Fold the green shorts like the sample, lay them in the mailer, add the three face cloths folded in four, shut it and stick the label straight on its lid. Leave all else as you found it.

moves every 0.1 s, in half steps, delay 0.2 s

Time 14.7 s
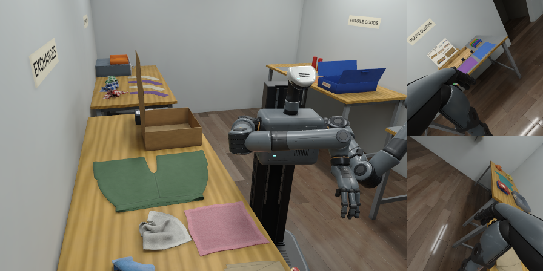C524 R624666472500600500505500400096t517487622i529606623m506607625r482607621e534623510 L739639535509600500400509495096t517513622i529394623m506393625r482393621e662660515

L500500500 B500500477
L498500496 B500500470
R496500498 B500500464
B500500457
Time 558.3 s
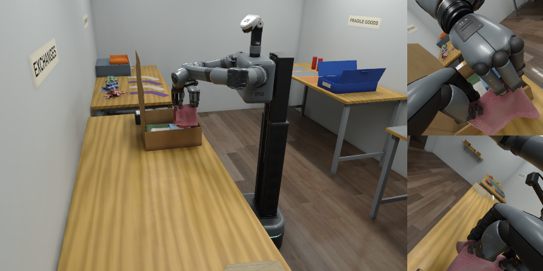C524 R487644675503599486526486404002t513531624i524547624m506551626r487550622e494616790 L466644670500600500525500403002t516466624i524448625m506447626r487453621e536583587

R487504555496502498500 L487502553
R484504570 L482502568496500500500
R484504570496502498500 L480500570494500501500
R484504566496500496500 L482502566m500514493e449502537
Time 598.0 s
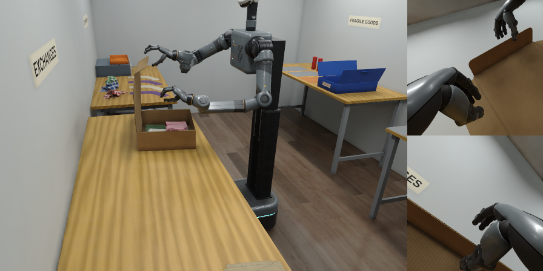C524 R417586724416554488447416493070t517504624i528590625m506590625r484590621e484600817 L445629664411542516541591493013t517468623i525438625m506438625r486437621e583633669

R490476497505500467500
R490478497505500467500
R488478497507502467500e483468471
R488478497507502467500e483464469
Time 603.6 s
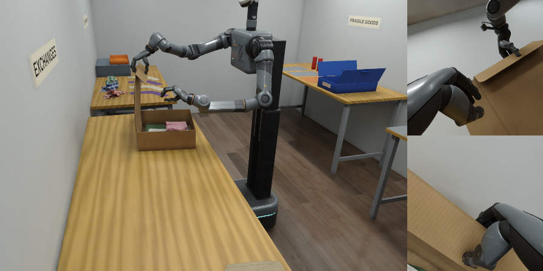C524 R402608720495600499401495486040t517513623i526569624m506571624r486568621e479589794 L446629664411542516541591493013t517468623i525438625m506438625r486437621e583633669

hold
R496506500
R494508499
R496510498
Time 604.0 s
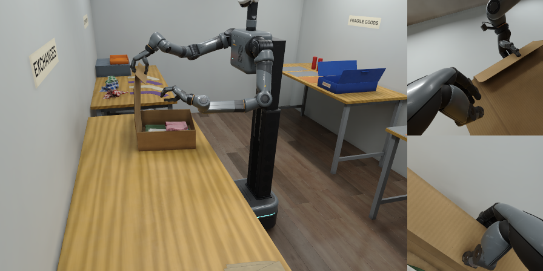C524 R402608720495600499401495486040t517513623i526569624m506571624r486568621e479589794 L446629664411542516541591493013t517468623i525438625m506438625r486437621e583633669

R496510500
R496510500
R494510499
R494510499
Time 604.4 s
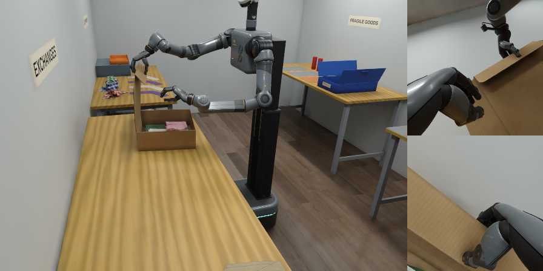C524 R401608720495600499401495486040t517513623i526569624m506571624r486568621e479589793 L446629664411542516541591493013t517468623i525438625m506438625r486437621e583633669

R496510500
R496508500
hold
R498506500
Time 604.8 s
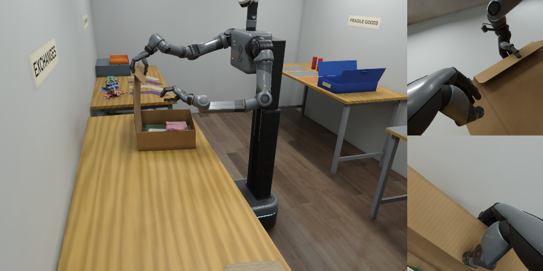C524 R401609720495600499401495486040t517513623i526569624m506571624r486568621e479589793 L446629664411542516541591493013t517468623i525438625m506438625r486437621e583633669

hold
R498504500
R502494502t500501500i500504500m500504501r500503500
R508482501500500498500t500498500i501510500m500510501r499506500
R510472503t500496500i501514500m500513500r499511500
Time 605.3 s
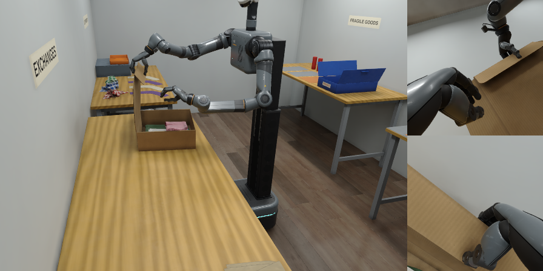C524 R401609720495600499401495486040t517513623i526569624m506571624r486568621e479589793 L446629664411542516541591493013t517468623i525438625m506438625r486437621e583633669

R510470503t500496500i501511500m500510500r499509500
R506470501r499509499
R502470502r499507499
R500470500500500502500t500499501r500504499
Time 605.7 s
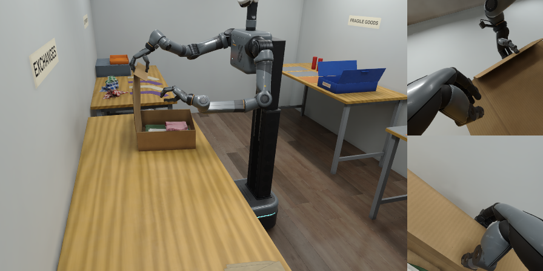C524 R403603721496600499401496486059t517508623i527584625m506584624r484580622e479587794 L446629664411542516541591493013t517468623i525438625m506438625r486437621e583633669

R498468500t500500501r500501500
R492462499500500504500
R486456499499500506500t500502500
R484452497499500508500
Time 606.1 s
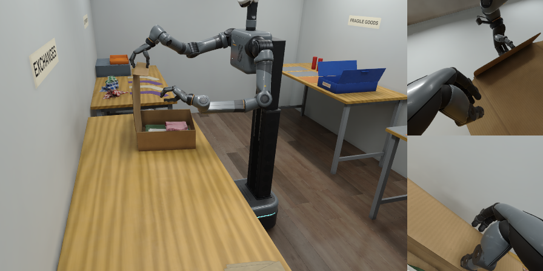C524 R403596721495600499401495486062t517507624i527585625m506585624r484585621e478583792 L445629664411542516541591493013t517468623i525438625m506438625r486437621e583633669

R486456497499500508500
R492474497
R498492500
R500498500
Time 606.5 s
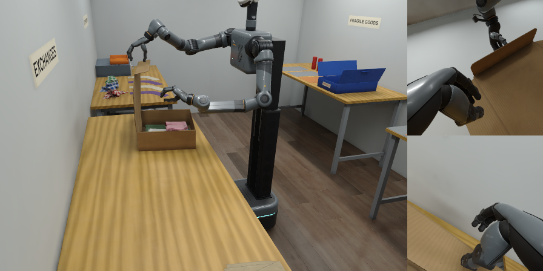C524 R399586720490599498402490486060t517509624i527585625m506585624r484585621e477579791 L445629664411542516541591493013t517468623i525438625m506438625r486437621e583633669

hold
R501498506t500502500i500497500m500497500r500497500
R503494530492502499500t500507500i499491500m500492500r501492500
R507488558486504499500t500511500i499488500m500488500r501488500e496524561
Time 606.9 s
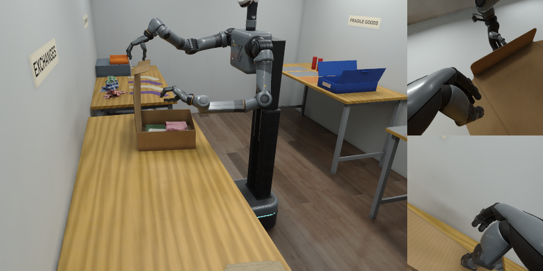C524 R399586721490599498402489486059t517509624i527584625m506584624r484585621e477579791 L445629664411542516541591493013t517468623i525438625m506438625r486437621e583633669

R507484576484504499500t500511500i499488500m500488500r501488500
R507482578482504498500t500510500i500495500m500495500r500495500
R507484574482504498500t500503500i500496500m500496500r500496500
R506484570482504498500t500503500
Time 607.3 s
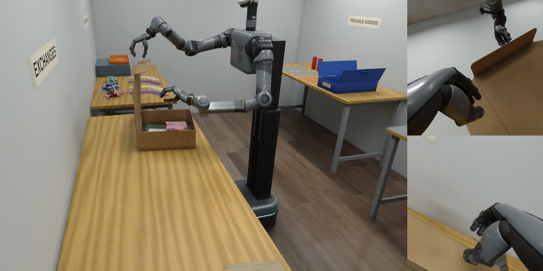C524 R401582734490599486401488490034t517521624i526571625m506571624r485572621e477585805 L445629664411542516541591493013t517468623i525438625m506438625r486437621e583633669

R508484568482504498500t500504499i500496500
R508484570484504497500t500502500i500499500
R507486572484504497500
R505488572482504498500i500501500
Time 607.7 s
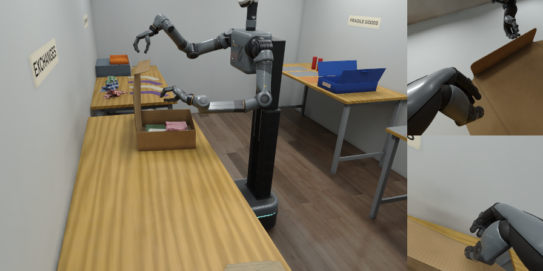C524 R403579749490596473401488495027t517525624i525568625m506569624r485570621e480591817 L445629664411542516541591493013t517468623i525438625m506438625r486437621e583633669

R502502564482504498500
R495520555482506498500
R491528549480506498500
R491528549480504498500
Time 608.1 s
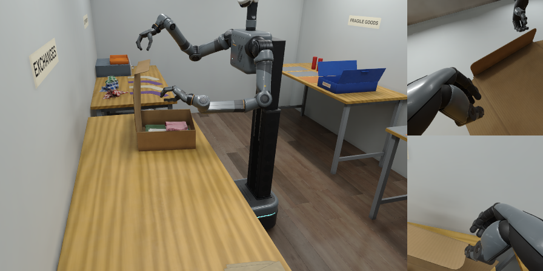C524 R403579763489591460401489500028t517524624i526569625m506569624r485570621e485598826 L445629664411542516541591493013t517468623i525438625m506438625r486437621e583633669

R492528549480504498500
R493528551480506498500
R493530551480506498500
R491530551480504500500
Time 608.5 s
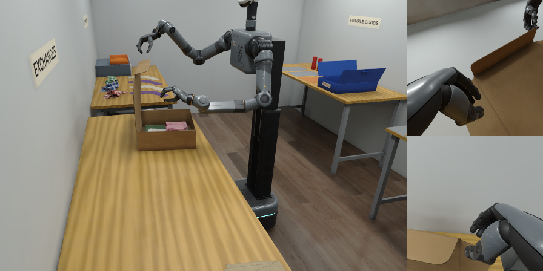C524 R401585774489584447401491506028t517524624i526569625m506569624r485570621e492606831 L445629664411542516541591493013t517468623i525438625m506438625r486437621e583633669

R491528549480504500500
R491528549480506498500
R492530549480506498500
R492530549480504498500
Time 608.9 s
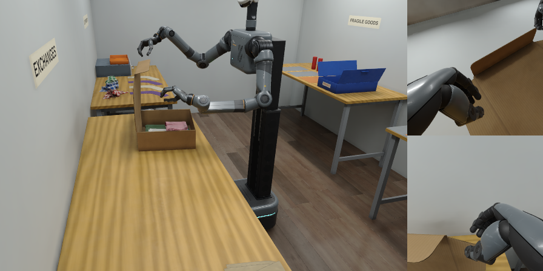C524 R399591784487575435401492511028t517524624i526569625m506569624r485570621e499612835 L445629664411542516541591493013t517468623i525438625m506438625r486437621e583633669

R493530551480504498500
R492530549480506498500
R492530549480506500500
R492526547482504500500
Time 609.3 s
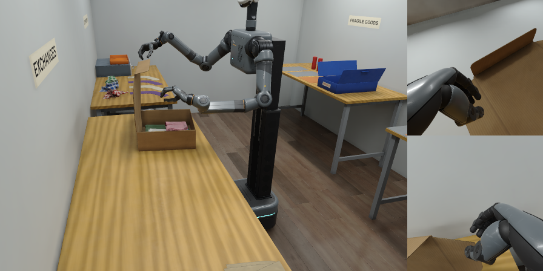C524 R398597795486564424401496515028t517524624i526569625m506569624r485570621e505617836 L445629664411542516541591493013t517468623i525438625m506438625r486437621e583633669

R495516529488502499500
hold
hold
hold
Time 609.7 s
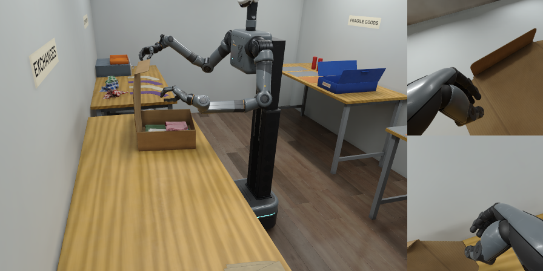C524 R397601801484556419402497517028t517524624i526569625m506569624r485570621e508619836 L445629664411542516541591493013t517468623i525438625m506438625r486437621e583633669

hold
hold
L498500496
L493498485504496498500
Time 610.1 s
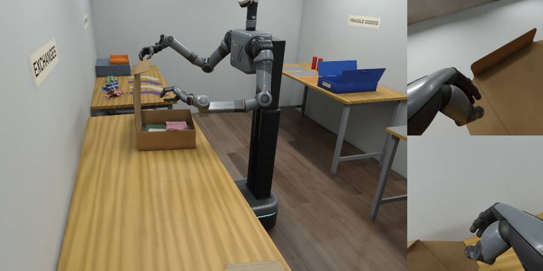C524 R397601801484556419402497517028t517524624i526569625m506569624r485570621e508619836 L445629664411542516541591493013t517468623i525438625m506438625r486437621e583633669

L485498467510492495500
L475498452513488493500
L468496439515484491500e474486478
L463498427521482486500e471480469
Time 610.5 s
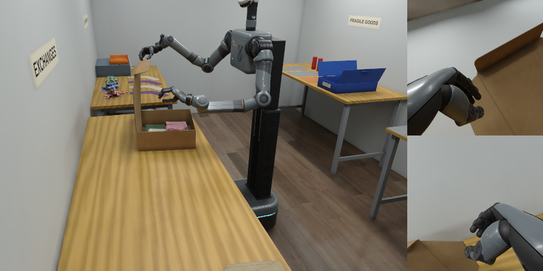C524 R397601801484556419402497517028t517524624i526569625m506569624r485570621e508619836 L442629658411544514545589500013t517468623i525438625m506438625r486437621e580633668

L460502419524480482500e465480469
L460504413528478479500e459478470
L462504413530480477500
L462504419534482475500
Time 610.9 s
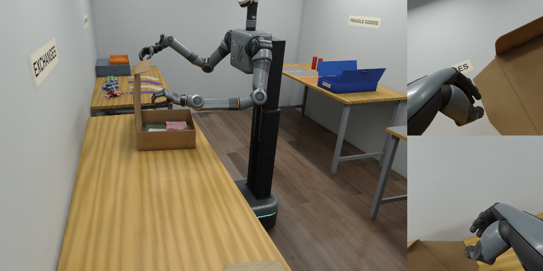C524 R397601801484556419402497517028t517524624i526569625m506569624r485570621e508619836 L433630640416553511554581523013t517468623i525438625m506438625r486437621e572628661

L465504427535486471500e453464468
L468500441537490470500e453460470
L474492460539496470500e455456470
L479484472540500472500e457454470
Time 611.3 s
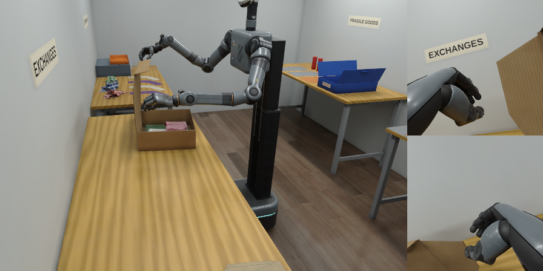C524 R397601801484557419402497517028t517524624i526569625m506569624r485570621e508619836 L426631625427566519565558548013t517468623i525438625m506438625r486437621e562619653

L483474488540506474500e459452472
L488464501538512476500e464450475
L493454513534516481500e468448477
L498448520533518485500e472450479
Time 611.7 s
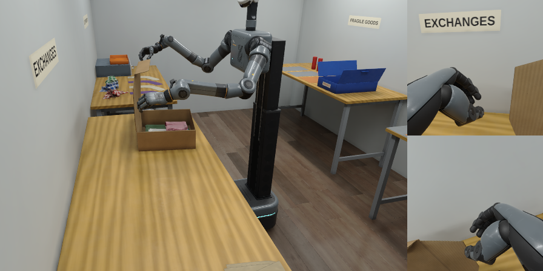C524 R397601801484556419402497517028t517524624i526569625m506569624r485570621e508619836 L422627622442570543577528558013t517468623i525438625m506438625r486437621e553609647

L500446524529518489500e478456482
L504444526525518492500e483462486
L506448524520516494500e487468489
L506458518516514499500e489474491
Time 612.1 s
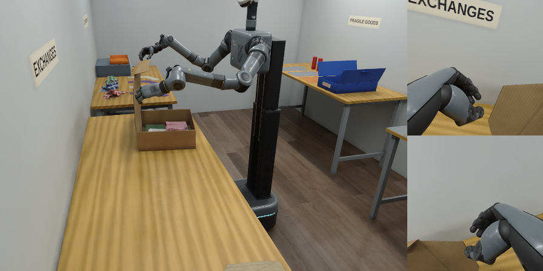C524 R397601801484556419402497517028t517524624i526569625m506569624r485570621e508619836 L423615628456562565586508551013t517468623i525438625m506438625r486437621e548599643

L505470514512512499500e491480495
L503482508
L500492504502502500500
hold
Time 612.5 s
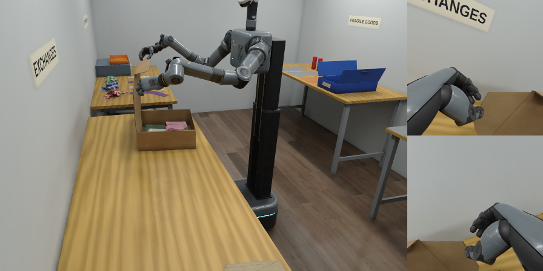C524 R397601801484556419402497517028t517524624i526569625m506569624r485570621e508619836 L424608632463557573590502544013t517468623i525438625m506438625r486437621e546595642

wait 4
L502498500
L504498500
hold
hold
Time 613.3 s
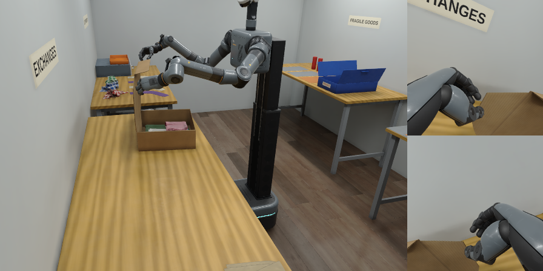C524 R397601801484556419402497517028t517524624i526569625m506569624r485570621e508619836 L424607632463557574590502544013t517468623i525438625m506438625r486437621e546595642

L500500500
L500502500
R500510500e501508506 L500510500e500510500
R502526500e501526506 L500526500e500526498
R502542500e500540502 L500540500e500540500
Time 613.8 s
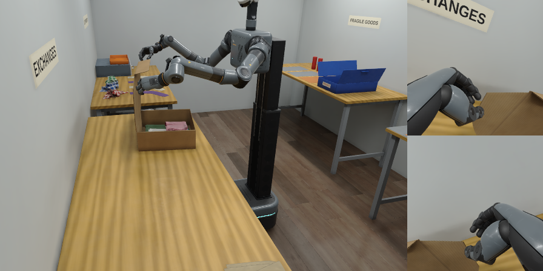C524 R397601801484556419402497517028t517524624i526569625m506569624r485570621e508620837 L424607632463557574590502544013t517468623i525438625m506438625r486437621e546596642

R500546500e500544500 L500546500e500544500
R498542500e500542500 L500544500e500542500
R500532500e498536500 L500532500e500536500
R502514500e498520500 L500514500e500520500
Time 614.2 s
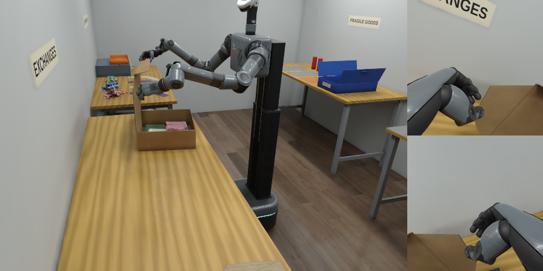C524 R397610801484557419402497517028t517524624i526569625m506569624r485570621e508629837 L424617632463557574590502544013t517468623i525438625m506438625r486437621e547605642

R502502500
hold
hold
hold
